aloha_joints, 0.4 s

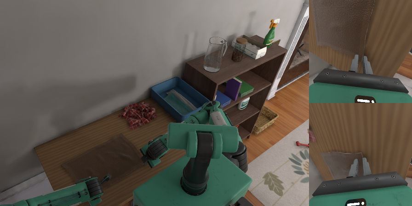R joints 68 41 -96 131 38 -86 3, 461 -129 31, 43 1 -90, -90 0 -43, 14. L joints 92 49 -124 134 40 -68 10, 460 203 30, 42 0 -91, -91 1 -42, 15. Torso joints 656. Base. Camera -177 371 1158, 57 -49 -66, -62 -78 4
[1.608, 0.849, -2.160, 2.337, 0.701, -1.194, 0.171, 0.13, 1.191, 0.724, -1.682, 2.289, 0.665, -1.500, 0.061, 0.13, 0.656, 0.000, 0.000, 0.000]

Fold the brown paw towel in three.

[1.719, 0.834, -2.127, 2.345, 0.961, -1.187, 0.001, 0.25, 1.246, 0.729, -1.610, 2.306, 0.876, -1.549, 0.113, 0.26, 0.656, 0.000, 0.000, 0.000]
